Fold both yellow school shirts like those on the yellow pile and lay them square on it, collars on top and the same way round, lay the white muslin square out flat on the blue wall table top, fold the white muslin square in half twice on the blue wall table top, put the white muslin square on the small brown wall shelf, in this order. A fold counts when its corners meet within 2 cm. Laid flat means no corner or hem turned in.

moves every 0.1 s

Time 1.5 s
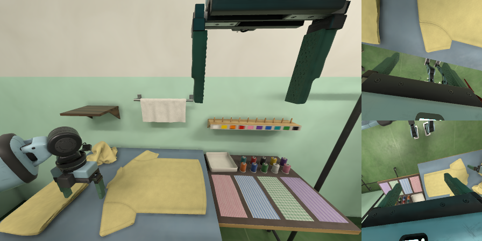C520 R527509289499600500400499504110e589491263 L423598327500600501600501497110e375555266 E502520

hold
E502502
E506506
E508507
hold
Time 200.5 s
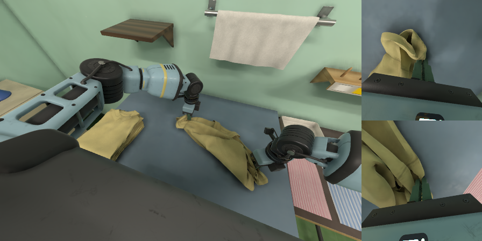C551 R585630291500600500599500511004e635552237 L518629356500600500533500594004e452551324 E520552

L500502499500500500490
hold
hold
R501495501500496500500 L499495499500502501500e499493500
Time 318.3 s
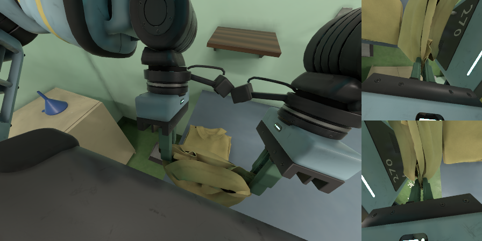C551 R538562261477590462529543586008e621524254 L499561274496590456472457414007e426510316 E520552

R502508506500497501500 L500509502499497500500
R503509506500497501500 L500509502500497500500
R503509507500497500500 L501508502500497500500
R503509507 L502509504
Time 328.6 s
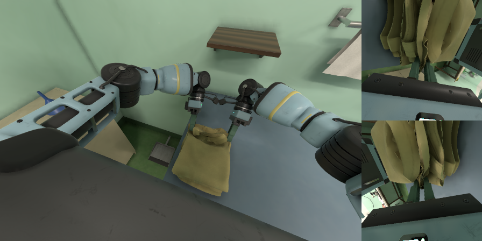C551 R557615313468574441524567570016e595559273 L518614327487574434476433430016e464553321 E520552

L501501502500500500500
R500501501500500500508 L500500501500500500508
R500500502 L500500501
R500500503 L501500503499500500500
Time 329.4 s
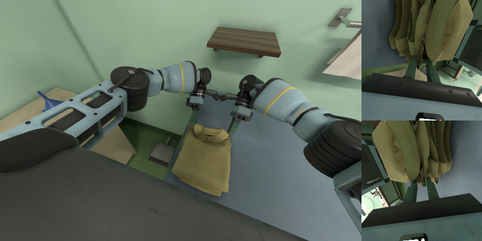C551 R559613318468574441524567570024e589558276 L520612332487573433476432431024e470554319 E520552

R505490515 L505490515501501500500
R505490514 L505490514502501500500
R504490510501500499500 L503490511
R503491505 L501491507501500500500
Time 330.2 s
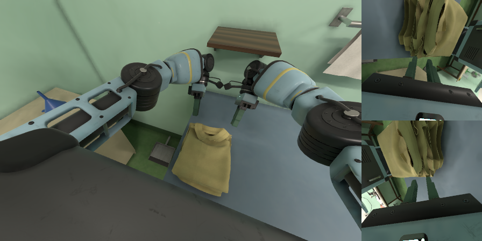C551 R562604325470577444526563573024e579549280 L522602340488577438474437427024e480550316 E520552

R506481499506500498500 L495481503506500498500
R509477499507500498500 L493477505506499497500
R511473498507500498500 L491473506507499497500
R512464499508501498500 L490469505507500497500
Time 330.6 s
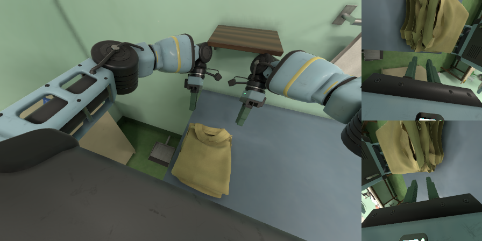C552 R564599322473581448526559577024e591539274 L517595340489582444474443422024e466540319 E520552

R498498497501501500500 L502498494500500500500
R498498496501500500500
L508503492498501500500
hold
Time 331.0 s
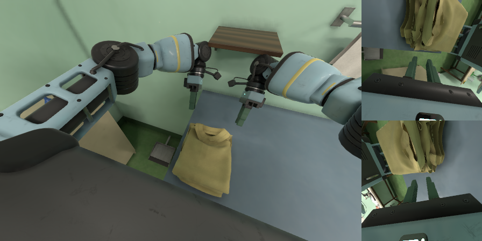C551 R565600322473581448527559577024e592540276 L519596341490581443474442423024e467540321 E520552

L507504494499501500500
R501498499 L503501496
R499499494504501499500 L501501491503501499500
R497499488507501499500 L499501486506501498500
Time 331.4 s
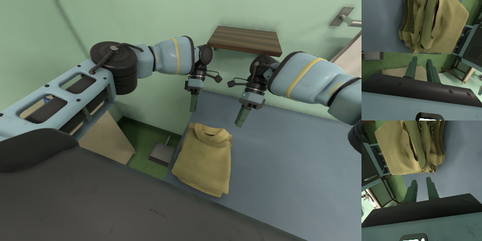C551 R563600321473583451527555579024e593539275 L518597339490583445473445421024e465540321 E520552

R494499485508501499500 L498500483508500497500
R492501485508501498500 L498501484508500497500
R492503488509501497500 L497504486508500497500e477486503
R493503489510500497500 L498504486509500496500
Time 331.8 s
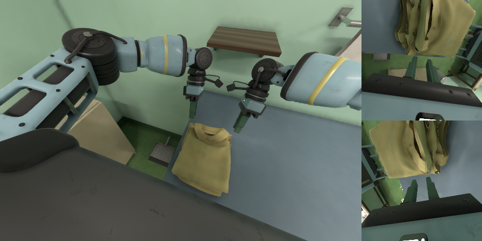C551 R560600315476590463530543585024e604533269 L518598332494590456470457415024e454535323 E520552

R493503488511500497500 L498503484510500495500
R492502488511500496500 L499503483511500496500
R492503488511500496500 L499504484511500496500
R492504489511500497500e508484490 L499505485510500496500
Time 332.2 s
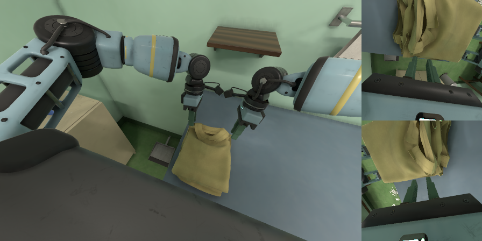C551 R557602310481596479532527591024e610527264 L517600325500596472467473409024e445529324 E520552

R493504491510500497500e506484491 L499505486510500496500
R494504492510500496500e505489493 L499505487510500496500
R495506491509501496500e505492493 L498506488508500496500
R496507492507500497500e502493496 L499506490507500497500
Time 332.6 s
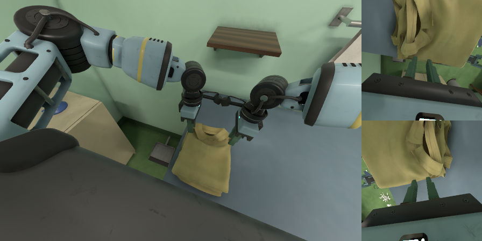C551 R554604306486599493533511594024e612522261 L517603320506599486466488407024e441526323 E520552

R496509492506500498500 L498510490506500498500
R496510493506500498500 L499511491506500498500
R497511495506500498500 L499511493506500498500
R498512498506500498500 L499511496506500498500e503496499
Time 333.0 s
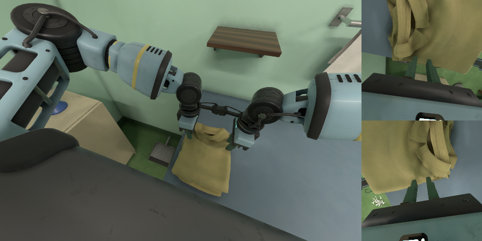C551 R552609304489599502533502594024e613520260 L516608316508600495466498406024e440525323 E520552

R499513499 L500512498
R500514499 L500513499
R500515500 L500515500
R500515501 L500514501
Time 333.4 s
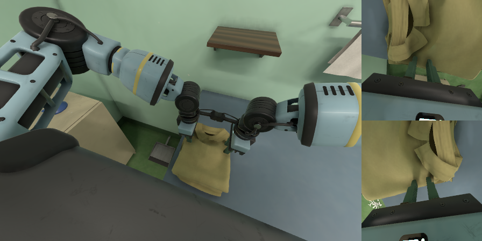C551 R552615304490599503533500594024e612523262 L516614316509600497466500406024e441527323 E520552

R500509500 L500509500
L500503500
R500500500
hold
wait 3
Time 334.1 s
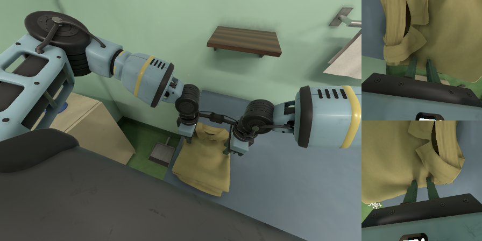C551 R552617304490599503533500594024e612524262 L516616316509600497466500406024e442528323 E520552

R502500501 L500500502
R503500503 L500500504
R504501504 L500500506
R504501505 L500500507
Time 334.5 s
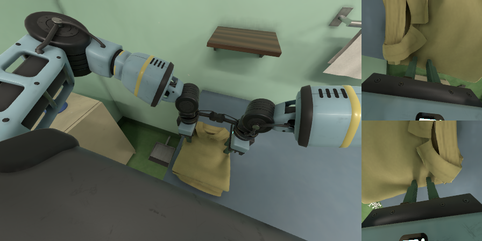C551 R553617305490599504533500594024e612525262 L516616318509600497466500406024e441529323 E520552

R505500505 L499500507
R505500505 L499500506
R504500505 L500500506
R503501504 L500500505
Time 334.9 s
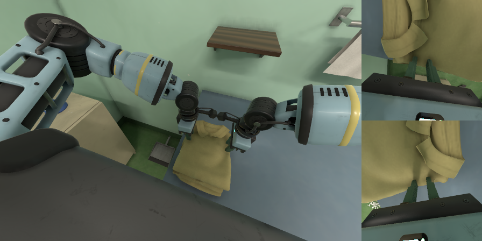C551 R555617307490599503533500594024e613526262 L516615320509600497466500406024e441529324 E520552

hold
hold
hold
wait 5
R501493500e500492498 L500494501
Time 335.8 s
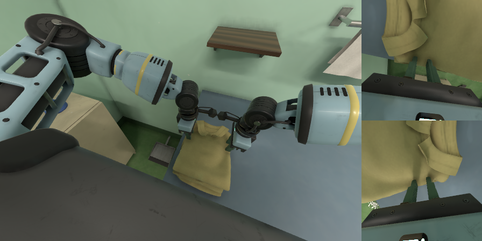C551 R556617307490599503533500594024e613526262 L516615321509600497466500406024e441529324 E520552

R501486500 L500487501
R500481500 L500482500
R500480499 L499480500e497486497
R503478498500500501500 L497478501500500499500
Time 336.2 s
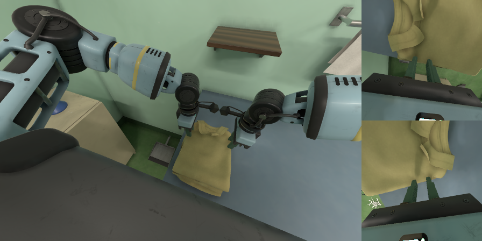C551 R556610307490599504533500594024e613521260 L516608321509600497466500406024e439525323 E520552

R506476497 L496477502
R510474495501500501500 L493476502499500498500
R513472493501500502500 L489473502
R517469491 L486470502499500499500
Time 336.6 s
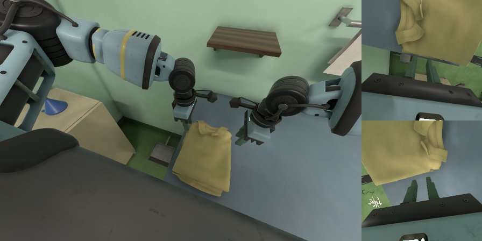C551 R560599305488599505533499594024e619516253 L512598322512599496466500406024e432521321 E520552

R520467490500500501500 L483468503499500499500e475487492
R523466488500500501500e517487470 L481467504499500498500e474486490
R523467488500500502500e516489470 L481468505e475488490
R515478492 L487479503
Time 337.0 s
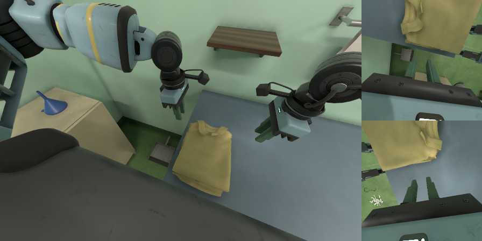C551 R569583300485599506533499594024e626511240 L504583323514599495466500406024e421515317 E520552

L496494501500500500500
R501501501
hold
hold
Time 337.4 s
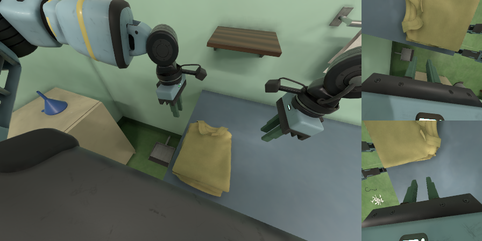C551 R571582300485599505533500594024e627511239 L503582323514599495466500406024e420515316 E520552

R500499501502501502500 L500499502503502500500
R501499503503502504500 L500499505507504499500
R501499505504503506500 L500499506509505499500
R501498505504503507503 L500499507510505499503
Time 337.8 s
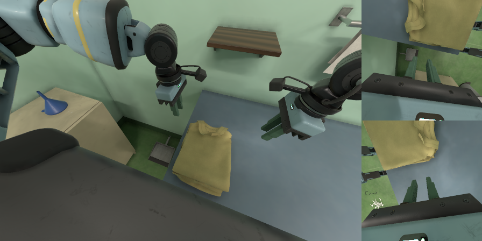C551 R571582301480598510536498593024e629512237 L503581325515599503462508408024e419514316 E520552

R500498505504503507500 L500498508510505499500
R500498505505503507500 L500498508511506499500
R501498506505503508500 L500498508512507499500
R501498506505504508500 L501498508512507499500e497494497
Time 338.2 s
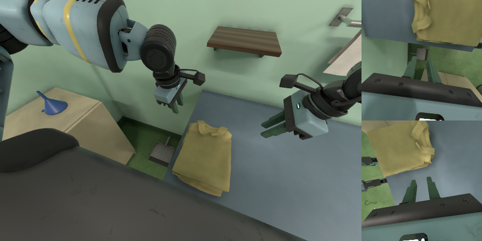C551 R571581303470594517540496591027e633516233 L503580329517597518454524415027e418513315 E520552

R502497507505504508500 L501498509512507498500e497494496
R501497507506504509500 L500498509513507498500
R501498507506504509500 L500498509514507499500
R502496507506504509503 L501497509514507499503
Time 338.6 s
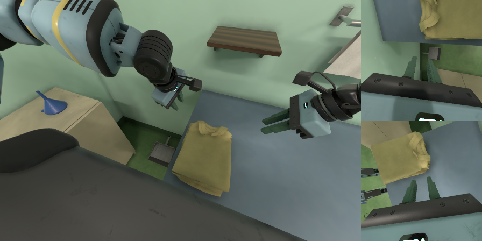C551 R572579306460587527547494588027e636520228 L504579333522591535446541427027e417510313 E520552

R502496507506505510500 L501497510514508498500
R502497507506505510500e506509489 L500497510515508498500
R502496508507505510500e506508488 L500497510516508499500
R502496508507505511500 L501496510516508499500
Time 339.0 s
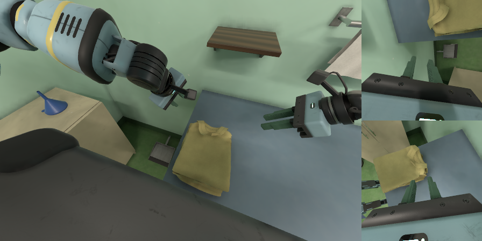C551 R573578310450578538554493584030e639525223 L504578337529581551439557445030e414511313 E520552

R502497508506505511500 L501496510515509498500
R502496508507505510500 L501496510516509498500
R502495508507505511500 L501496510516509498500
R503495508507504511503 L501496510516509498503
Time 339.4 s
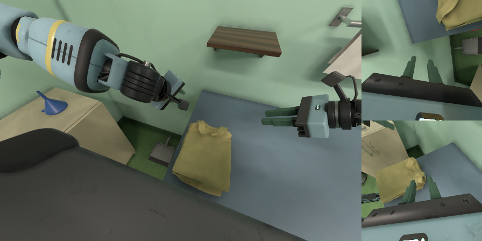C551 R574576313441564550561495579030e642531218 L504576342539566564435569469030e410515313 E520552

R503496508507505511500 L502495509517509498500
R503495508507505511500 L502495509517509498500e492509499
R503495508507505511500 L501495509516509498500e491509498
R503495508507505511500 L501494509516509498500e489516499
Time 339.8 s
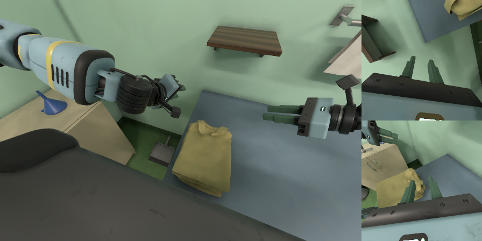C551 R575573316436548560568498574033e643537215 L505573345550548572434575496033e406519312 E520552

R503494508507505511500 L502494509517509498500e488522500
R504495508507505511500 L501496509517509498500e485527499
R504498507507505511500 L501497508516509498500e486525498
R503494507507505511503e501514496 L501494508516509498500e487519496
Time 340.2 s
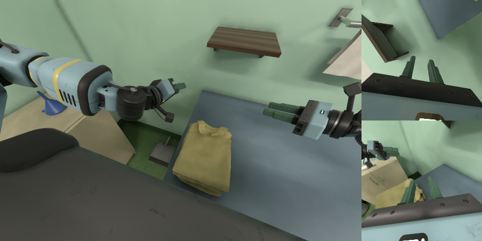C551 R577572320435531569573502568033e644545212 L506572349561528575437574523033e400529312 E520552

R504493507507505511500e499523496 L501493508516508498500
R504494508507505511500 L501494507516508498503
R505498507506505511500 L502497506515509498500
R504495507507505510500 L501496506515509498500
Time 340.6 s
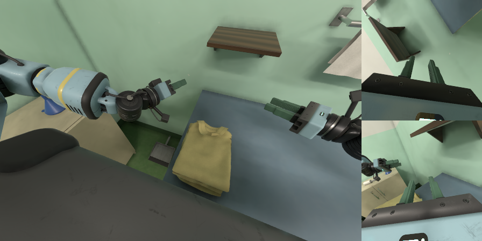C551 R579569323437513576577507563036e643556211 L506569352570509571443567548036e396536310 E520552

R504495506507504510500 L500495506515508498500
R504496506506504510500 L500495506515508498500
R505496506506505509500 L501496505514508499500
R504495506506505509503 L501496505513507499500e499508499
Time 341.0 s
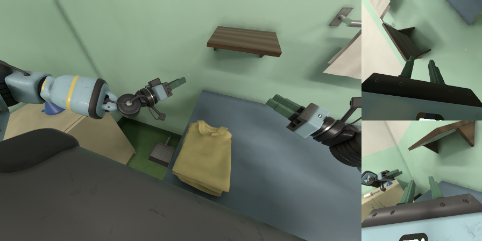C551 R580568326441497581580513559036e640570209 L507567355579493562452555568036e393542308 E520552

R504496505506504509500 L501496505513507498500e499506500
R504496505505504509500 L501497504513507498503
R504497505505504508500 L500497504512506499500
R504496504505503508500 L500496504511506499500
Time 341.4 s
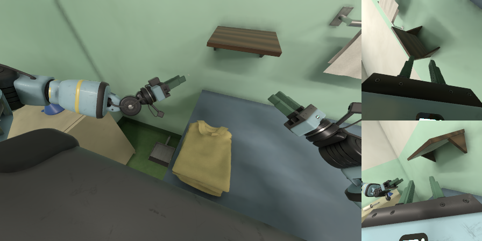C551 R582566328447484583581519555039e634582209 L507565356584480551460541582039e393545308 E520552

R504497504505503507500 L500498503510506499500
R504497504505503506500 L501498502510506499500
R503497504504503506500 L501498503509505499500
R502498503503503506500 L500498503508504499500
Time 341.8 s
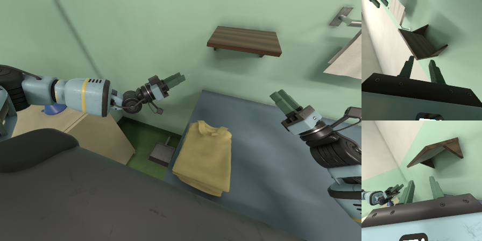C551 R584564330453473584582523553039e628592210 L507564358588473540468529590039e395546309 E520552

R501499502 L500499501505502499500
hold
L500500500500500500500
hold
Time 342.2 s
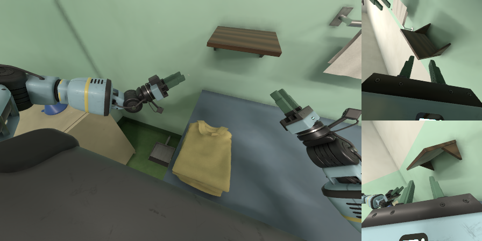C551 R584564330455471584582525552039e626595210 L507564358588470537470525592039e395546310 E520552

hold
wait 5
B500498500
B500495500
R500500499 B500491500
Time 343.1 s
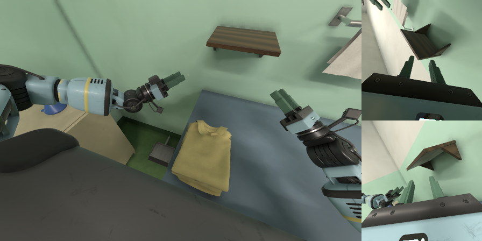C551 R584564330455471584582525552039e625595210 L507564358588470537470525592039e395546310 E520552

R501500499 B501488500
B501486500
B501484500
B501482500
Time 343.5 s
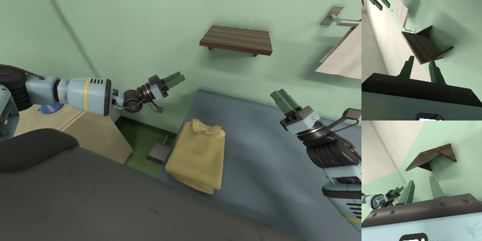C551 R584564330455471584582525552039e625595210 L507564358588470537470525592039e395546310 E520552

B501479500
B501477500
B501474501
B502472501
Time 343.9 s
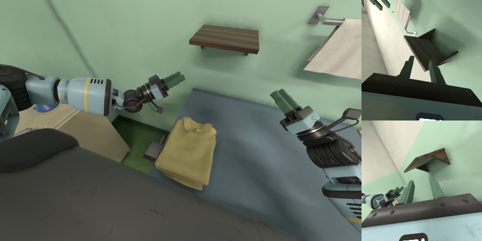C551 R584564330455471584582525552039e624595210 L507564358588470537470525592039e394546310 E520552

B502470500
B502469499
B502467500
B502466500
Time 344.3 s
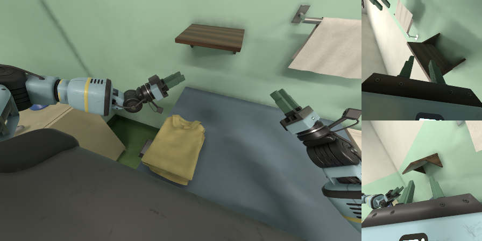C551 R584564330455471584582525552039e624595211 L507564358588470537470525592039e394546310 E520552

B502464500
B502463500
B502462500
B502462500
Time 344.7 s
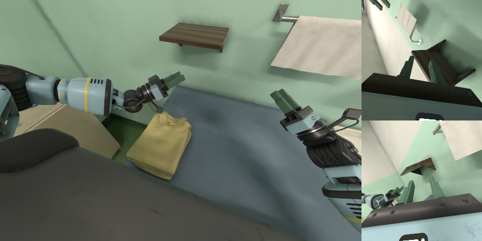C551 R584564330455471584582525552039e624595211 L507564358588470537470525592039e393546310 E520552

B502461500
B502461500
B502461500
B502460500
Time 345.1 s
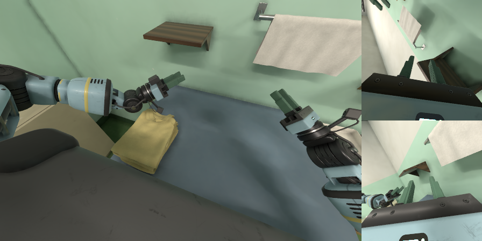C551 R584564330455471584582525552039e624595211 L507564358588470537470525592039e393546310 E520552

B502460501
B502461501
B502462500
B502463500
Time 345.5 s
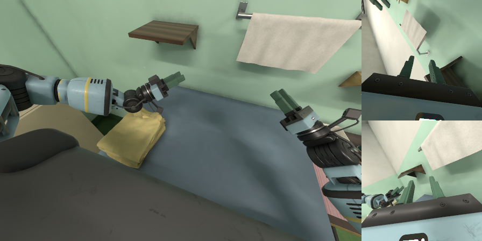C551 R584564330455471584582525552039e624595211 L507564358588470537470525592039e393546310 E520552

B502464500
B502465500
B502466500
B502468500
